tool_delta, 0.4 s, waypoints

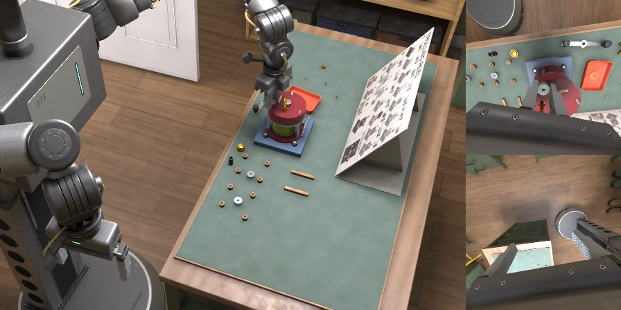R -232 960 569, 0 100 0, -96 0 27, 110. L 132 1261 1295, 0 100 0, 66 0 75, 22. Base. Camera 1418, 1 76 65, 100 -2 0

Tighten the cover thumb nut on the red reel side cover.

R500500500500500499500 L500500500500500502491 B500500500
